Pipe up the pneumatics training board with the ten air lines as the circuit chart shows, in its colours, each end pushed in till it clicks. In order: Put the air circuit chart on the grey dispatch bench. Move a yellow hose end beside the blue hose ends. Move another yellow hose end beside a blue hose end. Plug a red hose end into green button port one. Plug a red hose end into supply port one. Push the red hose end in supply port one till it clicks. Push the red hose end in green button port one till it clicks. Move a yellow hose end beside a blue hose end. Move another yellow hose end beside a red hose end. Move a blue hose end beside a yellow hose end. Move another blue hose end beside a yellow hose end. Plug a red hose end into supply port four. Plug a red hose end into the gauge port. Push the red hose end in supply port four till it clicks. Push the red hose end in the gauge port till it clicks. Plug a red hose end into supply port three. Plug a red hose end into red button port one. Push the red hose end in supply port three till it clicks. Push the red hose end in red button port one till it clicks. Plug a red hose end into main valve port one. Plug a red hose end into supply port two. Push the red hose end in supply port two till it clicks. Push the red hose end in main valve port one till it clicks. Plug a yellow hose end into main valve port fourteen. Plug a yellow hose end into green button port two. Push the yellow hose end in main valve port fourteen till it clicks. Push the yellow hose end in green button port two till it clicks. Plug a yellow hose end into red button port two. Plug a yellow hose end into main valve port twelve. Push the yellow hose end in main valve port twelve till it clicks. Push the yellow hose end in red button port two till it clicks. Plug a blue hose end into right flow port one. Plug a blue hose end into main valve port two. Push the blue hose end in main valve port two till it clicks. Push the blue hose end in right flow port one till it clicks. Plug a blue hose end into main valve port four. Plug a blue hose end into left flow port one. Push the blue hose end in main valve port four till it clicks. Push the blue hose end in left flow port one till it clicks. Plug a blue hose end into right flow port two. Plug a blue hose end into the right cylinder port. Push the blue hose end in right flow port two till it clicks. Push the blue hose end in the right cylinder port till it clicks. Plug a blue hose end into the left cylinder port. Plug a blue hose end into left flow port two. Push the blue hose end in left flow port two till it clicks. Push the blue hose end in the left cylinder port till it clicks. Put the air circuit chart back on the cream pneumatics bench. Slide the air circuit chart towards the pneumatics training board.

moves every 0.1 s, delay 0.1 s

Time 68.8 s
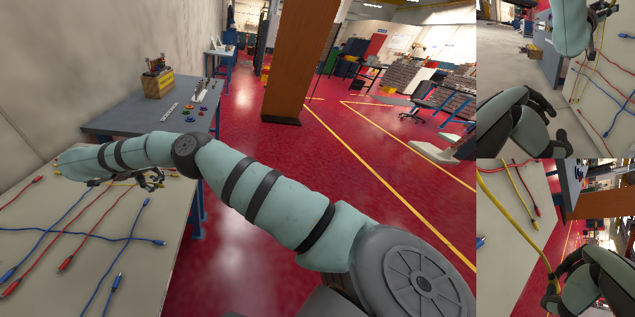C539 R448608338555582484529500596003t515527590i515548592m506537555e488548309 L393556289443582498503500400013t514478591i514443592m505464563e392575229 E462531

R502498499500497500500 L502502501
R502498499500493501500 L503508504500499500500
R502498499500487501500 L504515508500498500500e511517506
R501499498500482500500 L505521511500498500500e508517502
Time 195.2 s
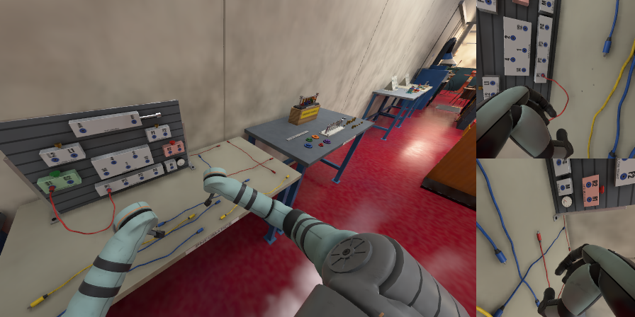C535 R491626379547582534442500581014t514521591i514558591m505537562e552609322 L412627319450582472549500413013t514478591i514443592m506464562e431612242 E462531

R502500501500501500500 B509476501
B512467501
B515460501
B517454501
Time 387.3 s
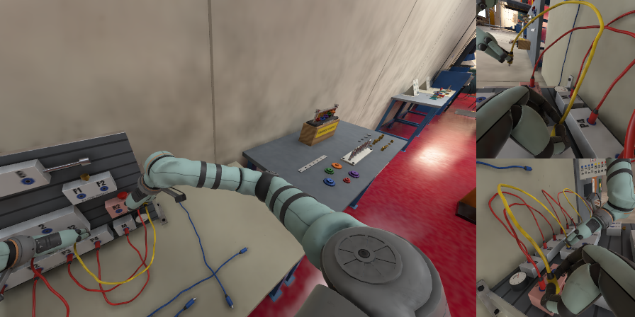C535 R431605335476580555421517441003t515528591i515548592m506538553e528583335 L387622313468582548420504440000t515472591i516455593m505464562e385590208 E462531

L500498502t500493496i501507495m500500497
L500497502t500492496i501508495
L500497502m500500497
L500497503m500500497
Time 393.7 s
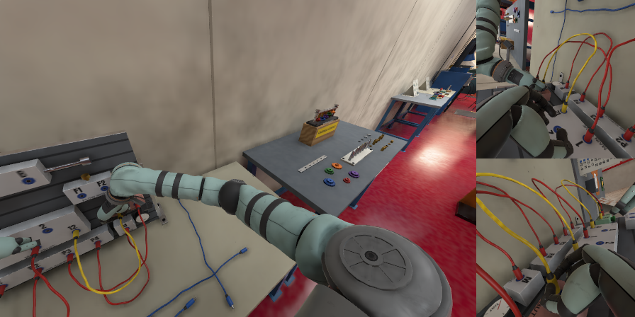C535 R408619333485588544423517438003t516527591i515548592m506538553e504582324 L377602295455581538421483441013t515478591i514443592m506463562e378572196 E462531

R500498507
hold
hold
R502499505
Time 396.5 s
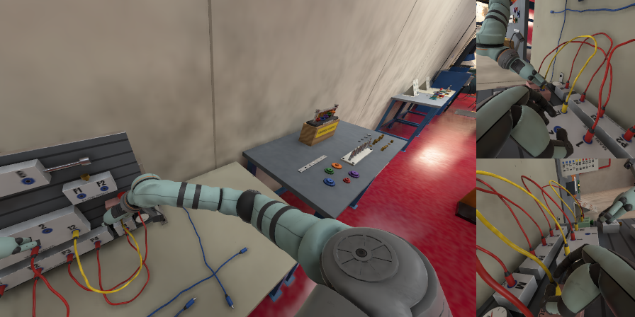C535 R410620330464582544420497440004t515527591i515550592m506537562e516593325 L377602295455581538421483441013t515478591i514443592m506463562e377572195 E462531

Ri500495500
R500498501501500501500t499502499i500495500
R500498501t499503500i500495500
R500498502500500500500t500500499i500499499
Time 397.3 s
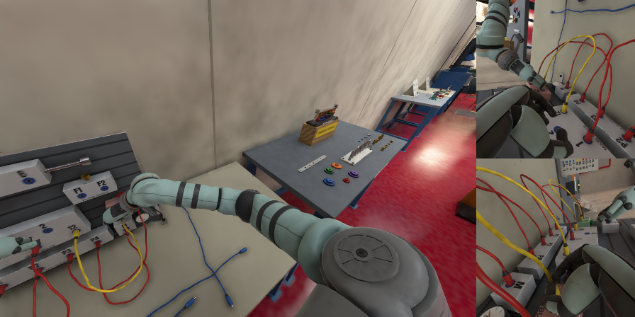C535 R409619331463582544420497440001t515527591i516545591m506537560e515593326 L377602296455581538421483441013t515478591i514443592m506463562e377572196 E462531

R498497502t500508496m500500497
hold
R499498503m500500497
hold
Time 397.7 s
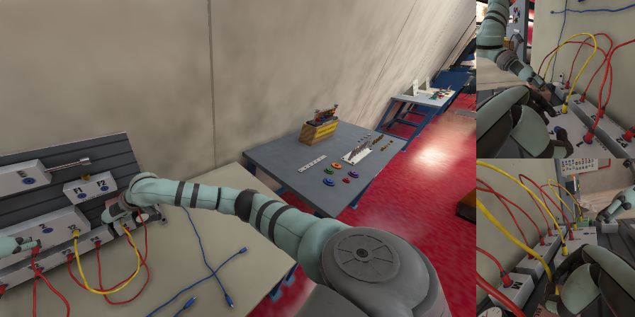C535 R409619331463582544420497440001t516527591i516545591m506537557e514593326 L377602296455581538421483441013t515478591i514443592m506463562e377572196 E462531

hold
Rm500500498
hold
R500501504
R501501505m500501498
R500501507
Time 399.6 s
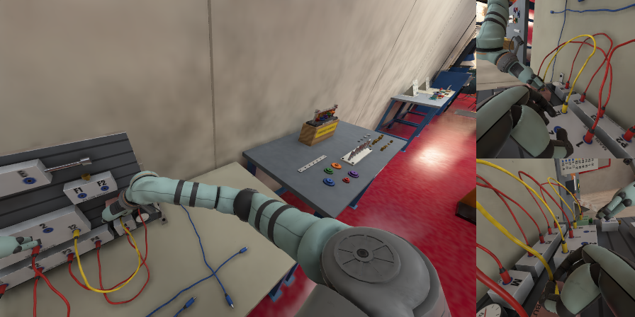C535 R408619332463582544420497440002t517527589i516547589m506536557e513592326 L377602296455581538421483441013t515478591i514443592m506463562e377572197 E462531

R501497499i499503501
R502496497t500499500
R503494497
R504489496
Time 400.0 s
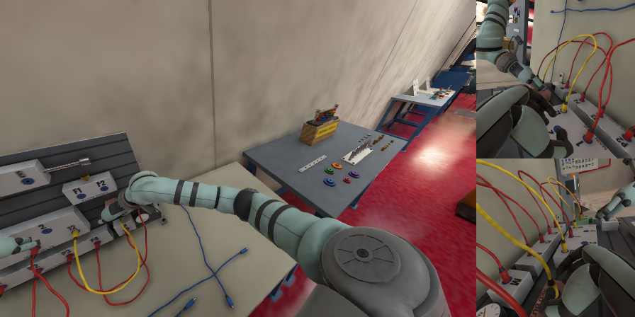C535 R409618331464582544420497440012t514522590i514557592m505536562e514592326 L377602295455581538421483441013t515478591i514443592m506463562e378572195 E462531

R505485495
R505486495
R505489496
R503493497
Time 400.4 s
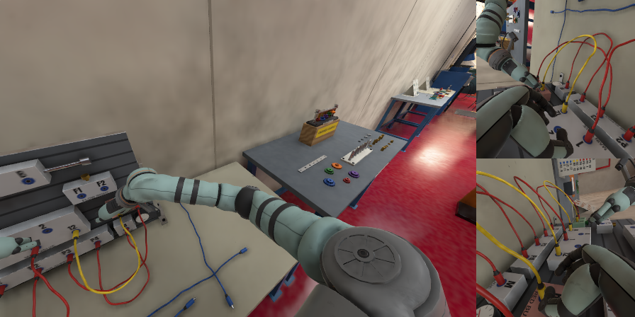C535 R410613330463582544420497440011t515523590i514557592m505536562e515590327 L377602295455581538421483441013t515478591i514443592m506463562e377572195 E462531

R502496499
hold
hold
R506496494500501500500t500499500i500501500 L504496497
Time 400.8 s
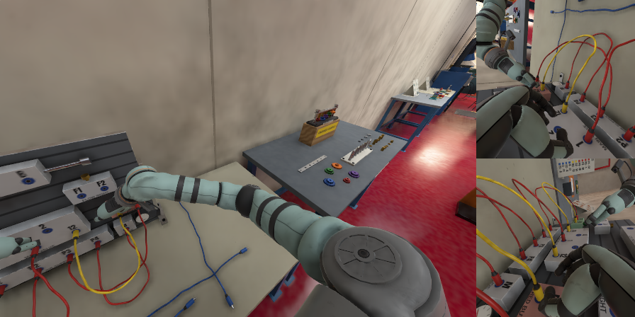C535 R410612329463582544420497440011t515523590i514557592m505536562e515590327 L377602295455581538421483441013t515478591i514443592m506463562e377572195 E462531

R511493488500502500500 L507494493500499500500
R517489484500504500500e508506500 L511492487501497498500
R523486483501505499500 L514490483502496497500
R528486493501505499500 L515488480503496497500
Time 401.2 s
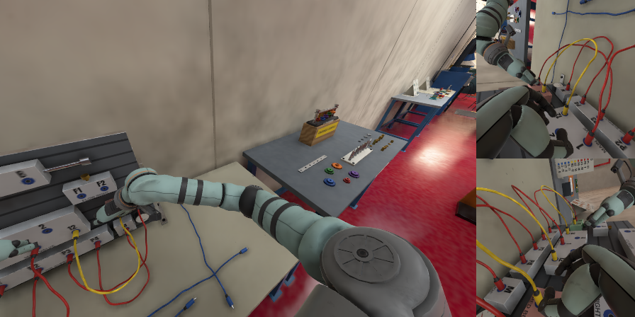C535 R416609324466582546417497444012t514522590i514557592m505536562e519592328 L381600291455581537423485438013t515478591i514443592m506463562e377569189 E462531

R532489507500504499500 L513486478503496497500
R536493519500503499500 L508485478502496497500
R540496527500503499500 L502485478502497497500
R541496531 L495484478502497498500
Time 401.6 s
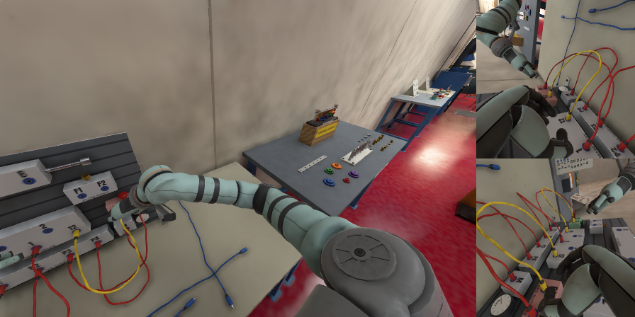C535 R430605328469582549414498449012t514522590i514558592m505536562e533591333 L384594282456581538426491433013t515478591i514443592m506463562e378564178 E462531

R539496532500502499500 L491482477501497498500
R533497537e533495505 L489482476501498498500
R527497544500502500500 L488482477501498498500
R522497548500502500500 L487483477501497499500
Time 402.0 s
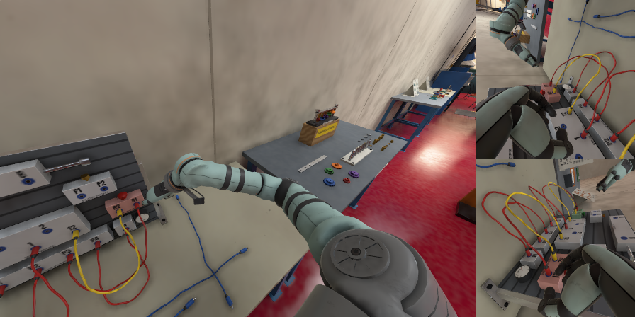C535 R445604344471582549413499451012t514522590i514558592m505536562e548588336 L380587272457582538428495430013t515478591i514443592m506463562e381554167 E462531

R518497549500502499500 L488483477501497499500
R517497546501502499500 L489484478501498498500
R517496539501502500500 L490486480501498499500e513478483
R514497527 L493489485501499499500e510482490
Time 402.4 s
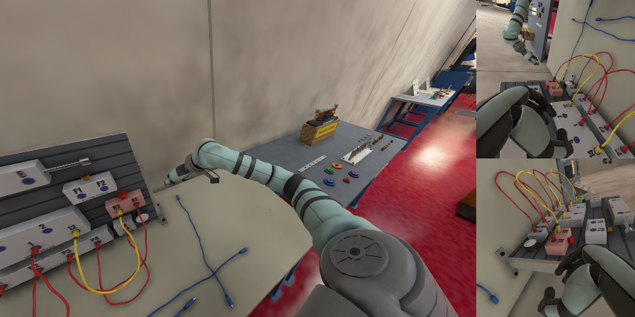C535 R452604362473582550412500453012t514522590i514558592m505536562e552585337 L375581263458582538431498428013t515478591i514443592m506463562e386545159 E462531

R511497517 L497492491e507486494
R506498508 L499495495500499500500e503493498
R502499502500501500500
hold
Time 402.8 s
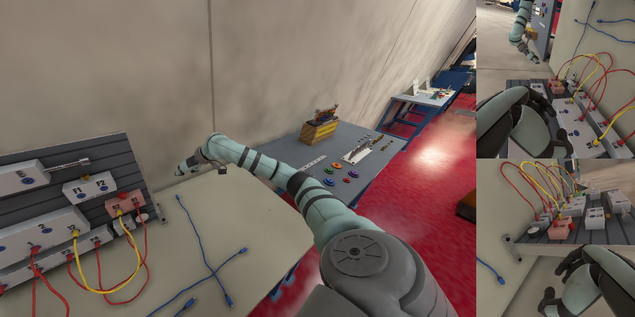C535 R456603371473582551411499454012t514522590i514558592m505536562e554583337 L372578259458582538432499427013t515478591i514443592m506463562e389538156 E462531

hold
hold
hold
L501499498
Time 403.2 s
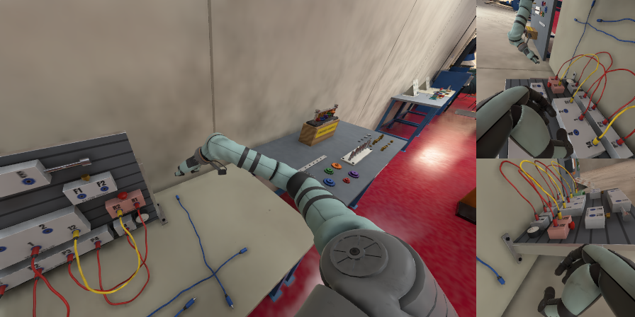C535 R456603371473582551411499454012t514522590i514558592m505536562e554583337 L372578259458582538432499427013t515478591i514443592m506463562e389539156 E462531

L501499497
L501498497
hold
hold
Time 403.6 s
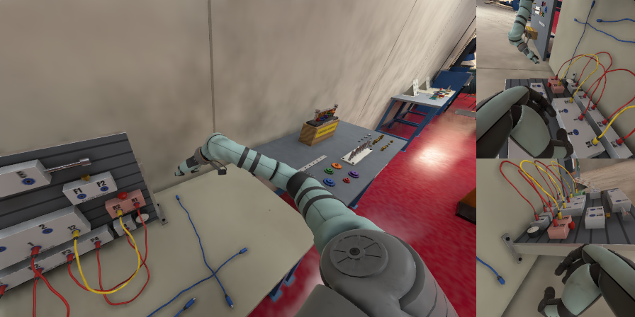C535 R456603371473582551411499454012t514522590i514558592m505536562e554583337 L372578259458582538432499427013t515478591i514443592m506463562e389538156 E462531

hold
Le497512499
Le492534500
Le489551504
Le490558509
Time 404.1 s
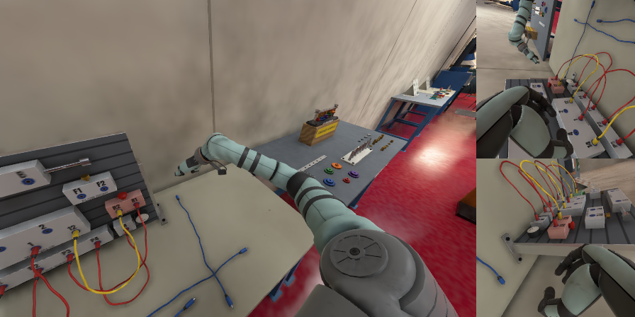C535 R456603371473582551411499454012t514522590i514558592m505536562e554583337 L372578259458582538432499427013t515478591i514443592m506463562e388545155 E462531

Le492558516
Le495556521
Le498553527
Le501550532
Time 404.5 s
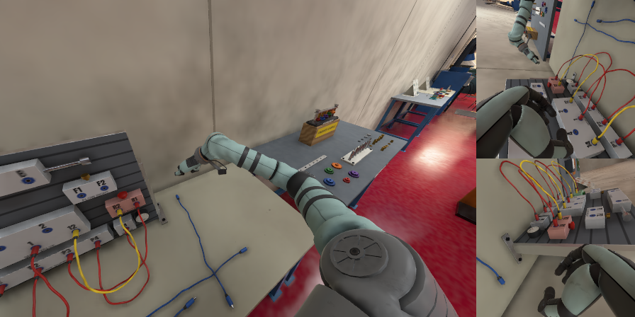C535 R456603371473582551411499454012t514522590i514558592m505536562e554583337 L372578258458582539432500427013t515478591i514443592m506463562e385576164 E462531

R502499499 Le503547537
Le505542541
Le507536543
Le509528541
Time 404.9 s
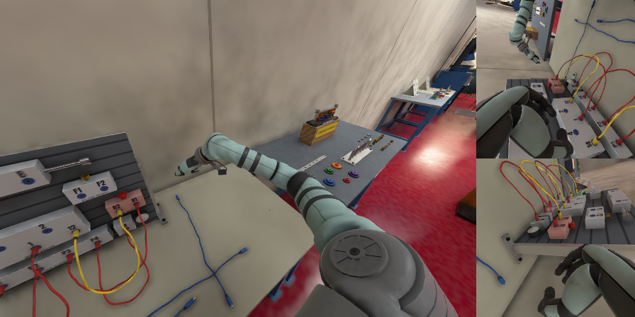C535 R457603371473582551411499454012t514522590i514558592m505536562e554583337 L372578258458582539432500427013t515478591i514443592m506463562e387595181 E462531

L502498500
hold
hold
hold
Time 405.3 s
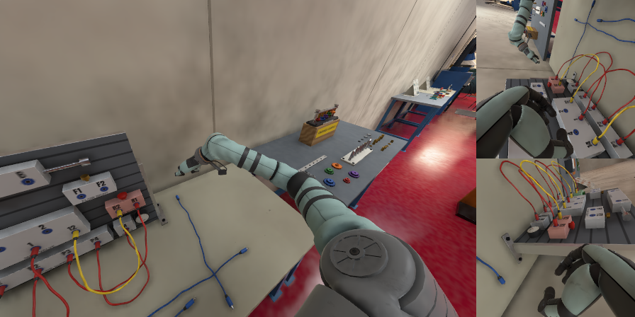C535 R457603371473582551411499454012t514522590i514558592m505536562e554583337 L372578258458582538432499427013t515478591i514443592m506463562e389598186 E462531

hold
R500501500 L501501500e498499495
R500508500e499506503 L501507500e493492477
R501516499500500499500e501511505 L500516500e489489464
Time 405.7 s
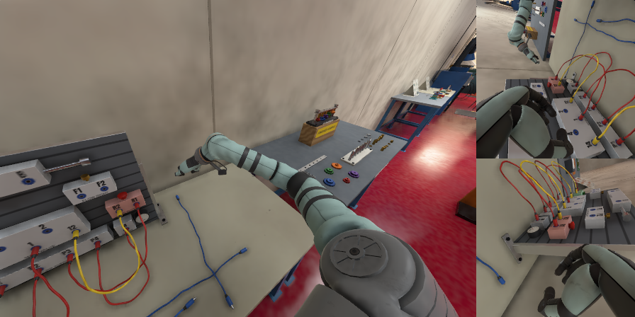C535 R456604371473582551411499454012t514522590i514558592m505536562e554584337 L373578258458582538432499427013t515478591i514443592m506463562e387596181 E462531

R501522499e502516506 L500522499e491490464
R500525500e502518506 L500525499e494494471
R500523500e502518506 L500522500e495498479
R501520500e502518506 L501520500e496501485
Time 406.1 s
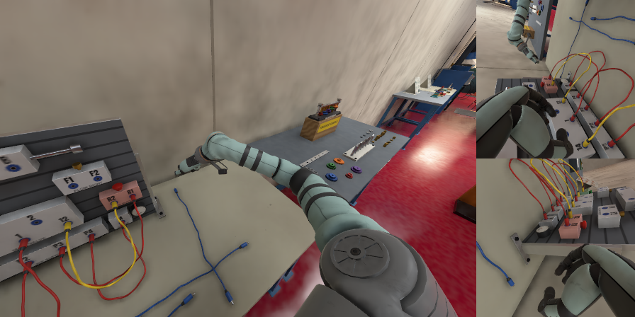C536 R459605368474582551411500454012t514522590i514558592m505536562e558581336 L375580256457582538432499427013t515478591i514443592m506463562e387585167 E462531

R502517500e502517506 L502517499e496502488
R502517499e502516507 L502517498e497501489
R501516498e502515508 L501516498e497500490
R501509499e502512508 L501510499e497498493
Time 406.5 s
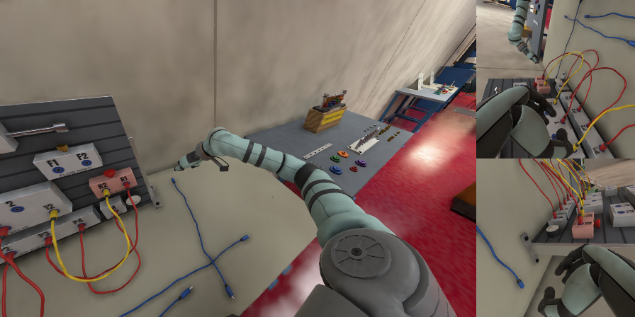C538 R463603363475582551411500455012t514522590i514558592m505536562e563578334 L378577251458582538432499427013t515478591i514443592m506463562e389573155 E462531

R501501499500500501500e502504505 L502502499e499493494
R501497499 Le500493496
hold
hold
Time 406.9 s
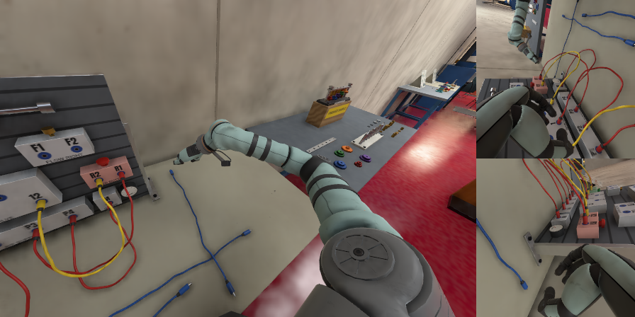C539 R465599361474582551411500455012t514522590i514558592m505536562e566573333 L381574249458582539432499427013t515478591i514443592m506463562e391566151 E462531

hold
hold
B506494500
B515483500
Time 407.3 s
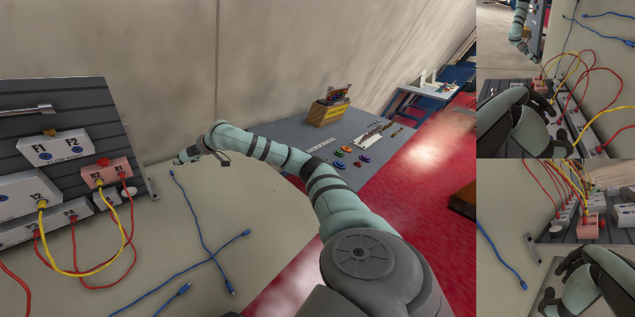C539 R465599361474582551411500455012t514522590i514558592m505536562e566574335 L380574249458582539432499427013t515478591i514443592m506463562e391566152 E462531

B523473500
B526470500
B523474500
B513485500
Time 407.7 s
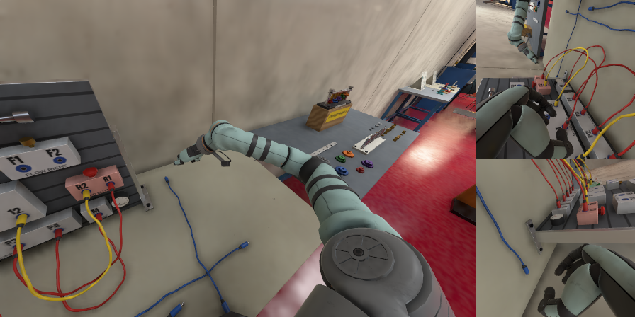C539 R465600361474582550411499455012t514522590i514558592m505536562e566574334 L380574249458582538432499427013t515478591i514443592m506463562e390566152 E462531

hold
hold
L499499492
hold
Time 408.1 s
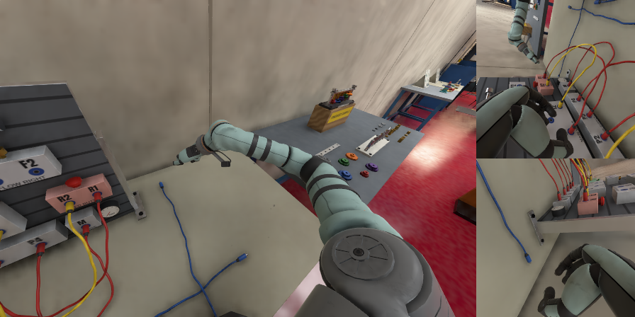C539 R465598360474582551411500455012t514522590i514558592m505536562e566574335 L381574248458582539432500427013t515478591i514443592m506463562e391566152 E462531

hold
hold
R502498499
hold
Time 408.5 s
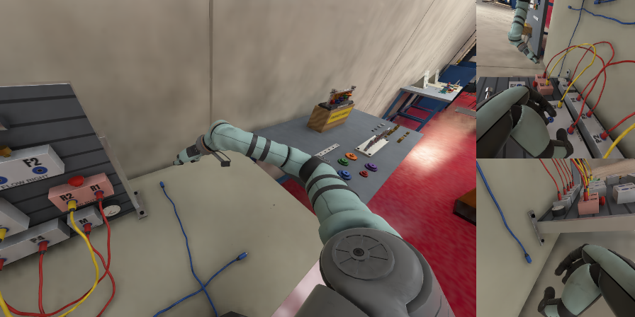C539 R465600361474582551411499455012t514522590i514558592m505536562e566573333 L380574249458582538432499427013t515478591i514443592m506463562e390566150 E462531

hold
R500499499
R495503500500499500500
R488508500500498500500
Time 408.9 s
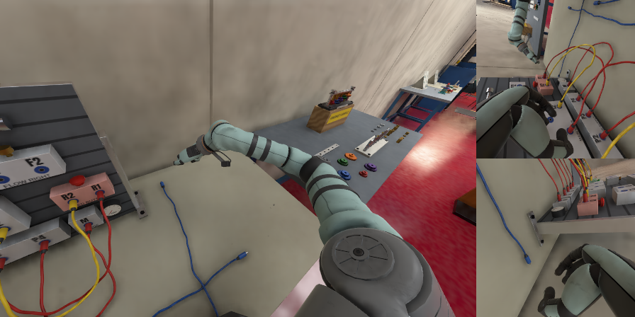C539 R465599361474582551411500455012t514522590i514558592m505536562e565574334 L380574249458582539432499427013t515478591i514443592m506463562e390566151 E462531

R478514500500496500500
R468520499500494500500
R462526498501494500500
R461530498501494500500
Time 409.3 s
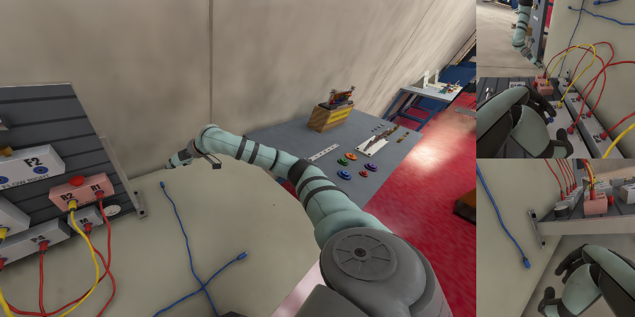C539 R455606361471582549414500450012t514522590i514558592m505536562e556578334 L380574249458582538432499427013t515478591i514443592m506463562e390566151 E462531

R465530498501495500500
R472529498501496500500
R481522499
R490515499500499501500
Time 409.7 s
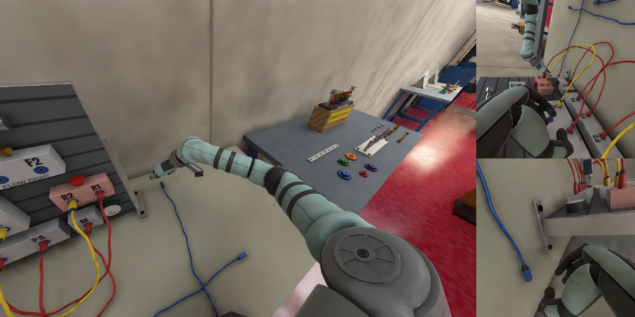C539 R439621360468582547418501443012t514522590i514558592m505536562e538586330 L381574249458582538432499427013t515478591i514443592m506463562e391566151 E462531

R496507499
hold
hold
R502502500501501500500
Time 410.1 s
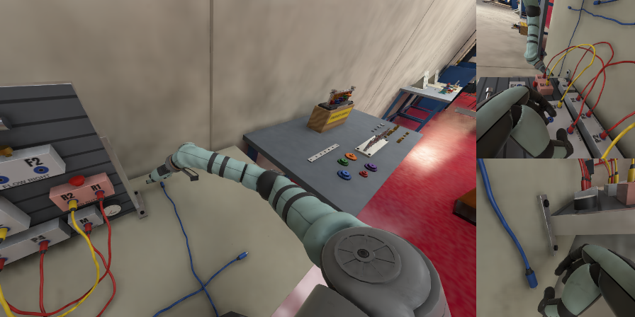C539 R436624360467582546418500442012t514522590i514558592m505536562e537587329 L381574249458582538432499427013t515478591i514443592m506463562e391566151 E462531

R502507500501502500500
R502511499500502500500
R503514499500503501500
R503513500
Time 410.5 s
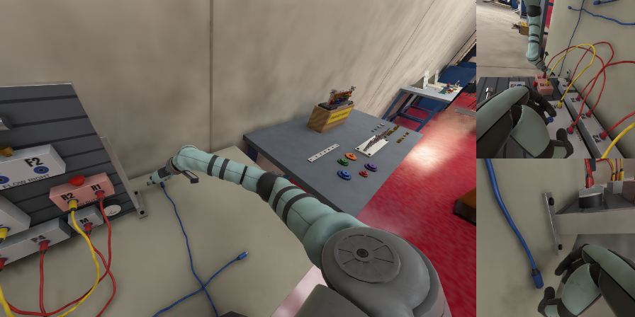C539 R437627360468582548417501444012t514522590i514558592m505536562e537589329 L380574249458582538432499427013t515478591i514443592m506463562e391566151 E462531

R502510500
R501507499
R501504499
hold
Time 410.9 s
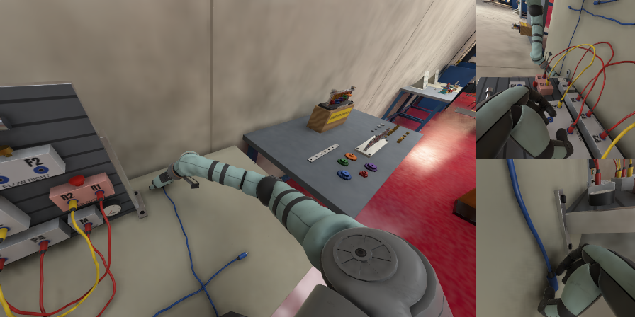C539 R437633360468582548416500445012t514522590i514557592m505536562e537592327 L380574249458582538432499427013t515478591i514443592m506463562e391566151 E462531

hold
Rt500505500i500495500
R501498500
Ri501495500
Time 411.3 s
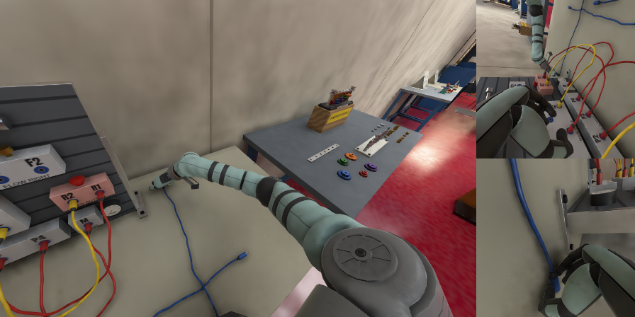C539 R437633360468582548416500445008t514525590i514555592m505536562e537592327 L380574249458582538432499427013t515478591i514443592m506463562e391566151 E462531

Ri501495500
Ri501495500
Rt500501500i500495500
Rt500502500i500499500
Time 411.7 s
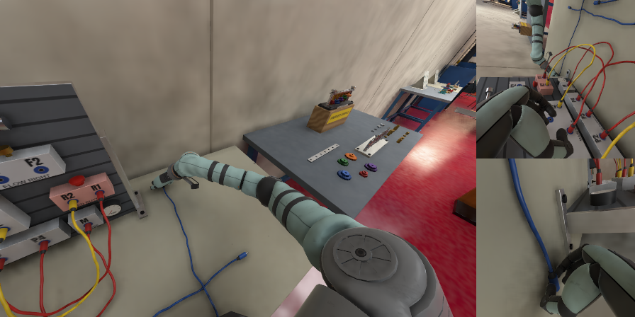C539 R437633361468582548416500445004t514527591i515550592m505536562e537592327 L380574249458582539432499427013t515478591i514443592m506463562e391566151 E462531

Rt500500499i500498498
Rt501503498i501495497m500500498
R501497499t501502498i501496498m501500497
R502493499
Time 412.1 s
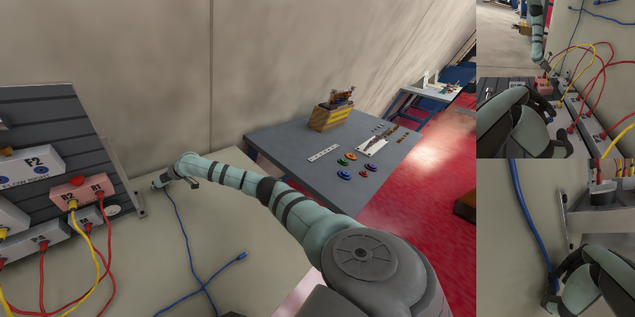C539 R437633360468582548416500445003t515527590i515549591m505536561e537592327 L380574249458582538432499427013t515478591i514443592m506463562e391566151 E462531

R504488500500501500500t500503499m500500497
R509482501500503500500i500497499m500500497
R514477502500505500500
R521473503500508500500
